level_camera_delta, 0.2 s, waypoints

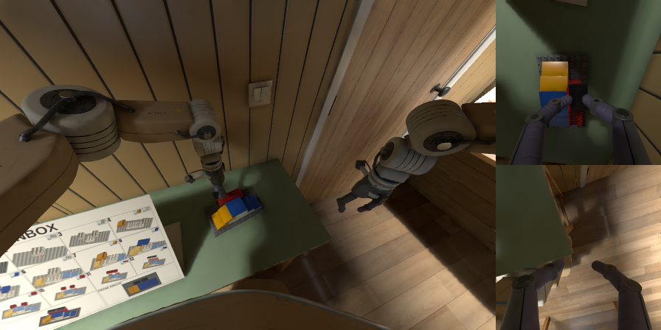R 323 475 241, 0 100 0, 100 0 0, 42, tips 0 -30 146, 0 29 146. L -109 517 332, -1 100 -1, -52 0 85, 14, tips 0 14 146, 0 -17 147. Base. Head 0 48. Camera 626, 0 75 67, 100 0 0

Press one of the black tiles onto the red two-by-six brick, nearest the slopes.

R500500500i500500500 L518508499501503499486t500491497i500514495 B500500500 E500501
